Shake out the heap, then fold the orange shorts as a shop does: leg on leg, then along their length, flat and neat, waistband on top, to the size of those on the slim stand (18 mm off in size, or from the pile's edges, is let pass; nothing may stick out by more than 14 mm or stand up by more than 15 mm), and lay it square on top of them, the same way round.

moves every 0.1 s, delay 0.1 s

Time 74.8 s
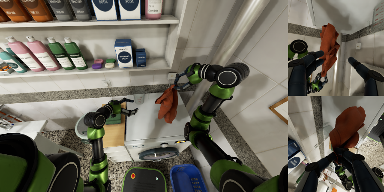C548 R542588348452583528531545416000t500495646i512505648m488504647e570634300 L481625340586537536462500592061t500540646i512462647m488461647e446659237 E505548

hold
hold
hold
hold
hold
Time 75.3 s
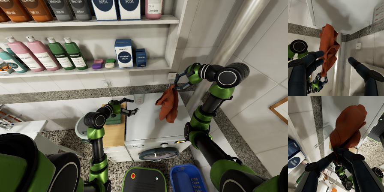C548 R542588348452583528531545416000t500495646i512505648m488504647e570634300 L481625340586537536462500592061t500540646i512462647m488461647e446659237 E505548

hold
hold
hold
hold
hold
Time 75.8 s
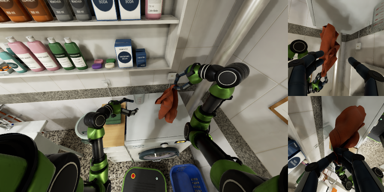C548 R542588348452583528531545416000t500495646i512505648m488504647e570634300 L481625340586537536462500592061t500540646i512462647m488461647e446659237 E505548

hold
hold
hold
hold
hold
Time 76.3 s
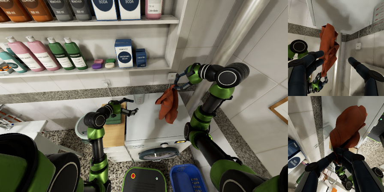C548 R542588348452583528531545416000t500495646i512505648m488504647e570634300 L481625340586537536462500592061t500540646i512462647m488461647e446659237 E505548

hold
hold
hold
hold
hold
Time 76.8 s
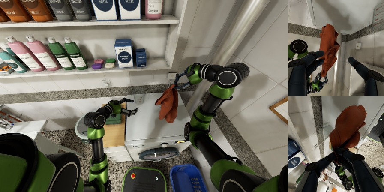C548 R542588348452583528531545416000t500495646i512505648m488504647e570634300 L481625340586537536462500592061t500540646i512462647m488461647e446659237 E505548

hold
hold
L503501499495498497500t500497500i500502500m500503500
L506502499489496493500t500489500i500511500m500511500
L509503499484494491500t500488500i500512500m500512500
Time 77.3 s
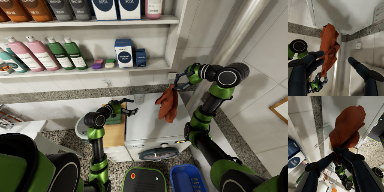C548 R542588348452583528531545416000t500495646i512505648m488504647e570634300 L482625340586537535460505592055t500536646i512464647m488464647e446659237 E505548

L510503500482493490500t500496500i500503500m500503500
L511502500481493489500t500490498i500507499m500507499
L511502500481493489500t500497500i500503500m500504500
L511503500481493489500t500490498i500507499m500508499
L510503500481493489500t500482494i500515496m500515496
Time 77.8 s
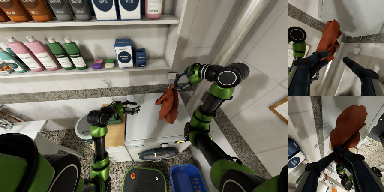C548 R542588348452583528531545416000t500495646i512505648m488504647e570634300 L486627340588532535455533583033t500525645i512474646m488475646e445659241 E505548

L511503500481493489500t500501500i500501500m500501500
L511503500481493490500m500496501
L511503500481494490500m500493502
L511504500481494490500
L510503500481494489500
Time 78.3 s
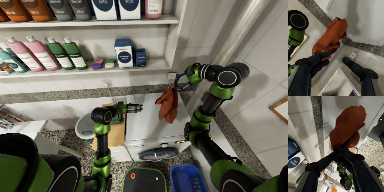C548 R542588348452583528531545416000t500495646i512505648m488504647e570634300 L490628341589528535455558567032t500525645i512476646m488476646e445660245 E505548

L510503499481493489500
L511503499481493489500
L511503499481493489500
L511503500481493489500
L511503500481493489500
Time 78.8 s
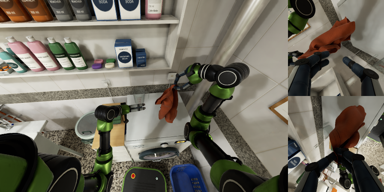C548 R542588348452583528531545416000t500495646i512505648m488504647e570634300 L495629341590524537460579546033t500526645i512476646m488476646e445660248 E505548

L511503500481494489500
L511503499481494490500
L511503499481494490500
L511503499481493489500
L511503500481493489500
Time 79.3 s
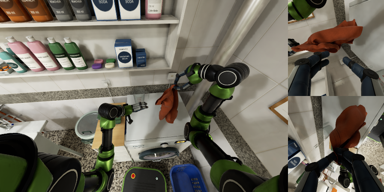C548 R542588348452583528531545416000t500495646i512505648m488504647e570634300 L499630341590520540470593521033t500526645i512476646m488476646e446659251 E505548

L511503500481493489500
L511503500481494489500
L511503500481494489500
L511503499481494489500
L511503499481493489500
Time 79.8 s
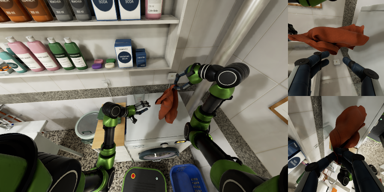C548 R542588348452583528531545416000t500495646i512505648m488504647e570634300 L503632342589517543484598494033t500526645i512476646m488476646e446659253 E505548

L511503499481493489500
L511503499481493489500
L510503500481494489500
L510502500482494490500
L507502500487496493500
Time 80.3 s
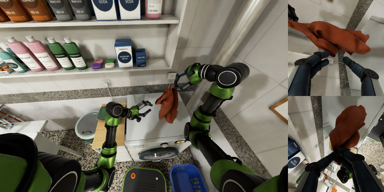C548 R542588348452583528531545416000t500495646i512505648m488504647e570634300 L508633342587516547500595469033t500526645i512476646m488476646e446659253 E505548

L504501499492497496500
hold
hold
hold
hold
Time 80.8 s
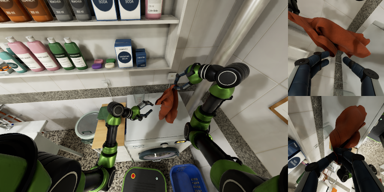C548 R542588348452583528531545416000t500495646i512505648m488504647e570634300 L509634342586516548504593462033t500526645i512476646m488476646e447659254 E505548

hold
hold
hold
L505501501
L510502503
L514504505
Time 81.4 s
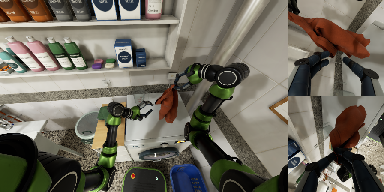C548 R542588348452583528531545416000t500495646i512505648m488504647e570634300 L509634343586516548504593462033t500526645i512476646m488476646e447659254 E505548

L515505506
L515504507
L514503506
L513502506
L513502506
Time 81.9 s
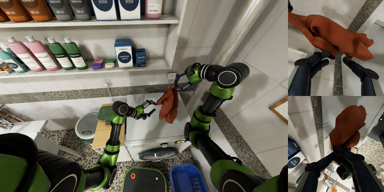C548 R542588348452583528531545416000t500495646i512505648m488504647e570634300 L516635346586516548504593462033t500526645i512476646m488476646e448659256 E505548

L512502506
L512502506
hold
hold
hold
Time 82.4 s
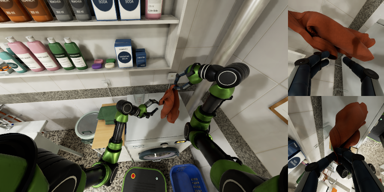C548 R542588348452583528531545416000t500495646i512505648m488504647e570634300 L520636348586516548504593462033t500526645i512476646m488476646e449658259 E505548

L500499499
hold
hold
hold
hold
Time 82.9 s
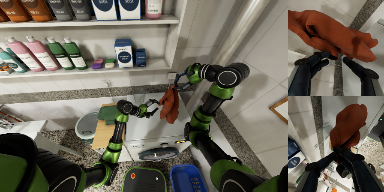C548 R542588348452583528531545416000t500495646i512505648m488504647e570634300 L520636348586516548504593462033t500526645i512476646m488476646e449658259 E505548

L496498497495499497500
L492496495489499494500
L489495493484498491500
L487494492482498490500
L487494491482498490500
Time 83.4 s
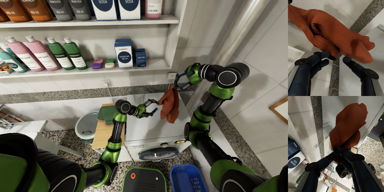C548 R542588348452583528531545416000t500495646i512505648m488504647e570634300 L517635347587516547511586450033t500526645i512476646m488476646e449658259 E505548

L487494492482498490500
L487494492482498490500
L487494492481498490500
L487494492481498490500
L487495491481498490500
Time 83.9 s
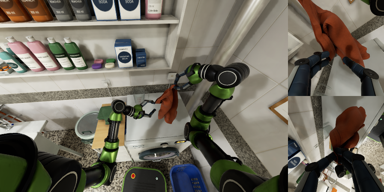C548 R542588348452583528531545416000t500495646i512505648m488504647e570634300 L513633344587516546524569432033t500526645i512476646m488476646e447659258 E505548

L487495492482498490500
L488495492483498491500
L491496494487498493500
hold
hold
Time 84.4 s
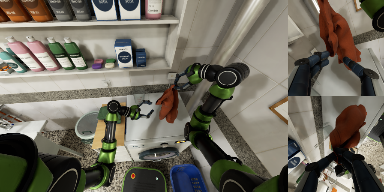C548 R542588348452583528531545416000t500495646i512505648m488504647e570634300 L509632342588516545532552421033t500526645i512476646m488476646e446659257 E505548

hold
hold
hold
hold
hold
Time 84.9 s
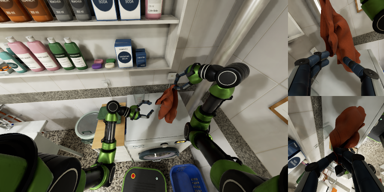C548 R542588348452583528531545416000t500495646i512505648m488504647e570634300 L509632341588515546533550420033t500526645i512476646m488476646e446659256 E505548

hold
hold
hold
hold
hold
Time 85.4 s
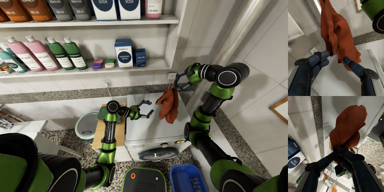C548 R542588348452583528531545416000t500495646i512505648m488504647e570634300 L509632341588515545533550420033t500526645i512476646m488476646e446659256 E505548

hold
hold
hold
hold
hold
hold
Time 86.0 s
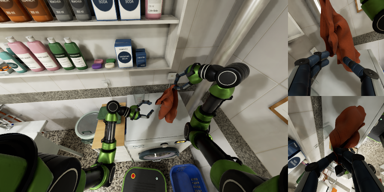C548 R542588348452583528531545416000t500495646i512505647m488504647e570634300 L509632341588515546533550420033t500526645i512476646m488476646e446659256 E505548

hold
hold
hold
hold
hold
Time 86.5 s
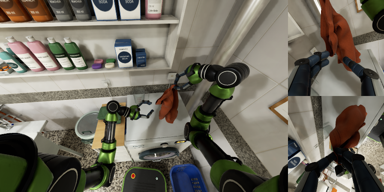C548 R542588348452583528531545416000t500495646i512505647m488504647e570634300 L509632341588515546533550420033t500526645i512476646m488476646e446659256 E505548

hold
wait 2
L504497500
L508496502
L512495503
L513495504
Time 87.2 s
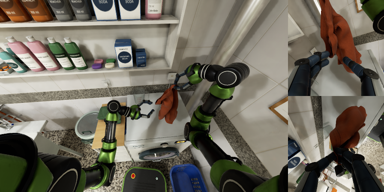C548 R542588348452583528531545416000t500495646i512505647m488504647e570634300 L510631342588515545533550420033t500526645i512476646m488476646e447659258 E505548

L513497503
L513499503
L512502502
L511503502
L511503501
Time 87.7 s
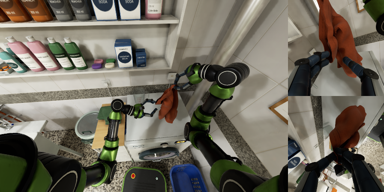C548 R542588348452583528531545416000t500495646i512505647m488504647e570634300 L515631344588515545533550420033t500526645i512476646m488476646e448658260 E505548

L511503501
L512503501
L511503501
L508502501
hold
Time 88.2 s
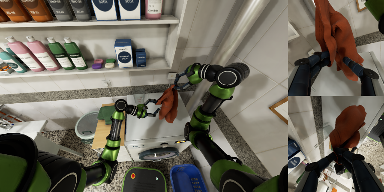C548 R542588348452583528531545416000t500495646i512505647m488504647e570634300 L519632345588515545533550420033t500526645i512476646m488476646e448658260 E505548

hold
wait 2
L500499500t500499500i500502500m500502500
L500499501t500496500i500504500m500504500
L501498503m500504500
L501498503t500496500i500504500m500504500
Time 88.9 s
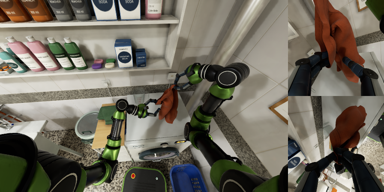C548 R542588348452583528531545416000t500495646i512505647m488504647e570634300 L520632345588515545533550420027t500523645i512478646m488478646e449658261 E505548

L501498503t500496500i500504500m500504500
L500498503t500496500i500504500m500504500
L500498503t500496500i500504500m500504500
L500498503t500496500i500504500m500504500
Lt500496500i500504500m500504500
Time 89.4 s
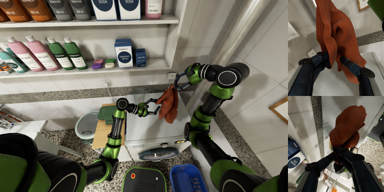C548 R542588348452583528531545416000t500495646i512505647m488504647e570634300 L521632347588515545533550420016t500517645i512484646m488484646e449658263 E505548

Lt500496500i500504500m500504500
Lt500496500i500504500m500505500
L500499499t500496500i500504500m500505500
Lt500496500i500504500m500505500
Lt500496500i500504500m500505500
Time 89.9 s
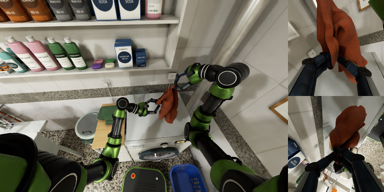C548 R542588348452583528531545416000t500495646i512505647m488504647e570634300 L521631347588515545533550420004t500511645i512489646m488490646e449658263 E505548

Lt500496500i500504500m500505500
Lt500496500i500504500m500505500
Lt500496500i500504500m500505500
Lt500495500i500505500m500506500
Lt500495500i500505500
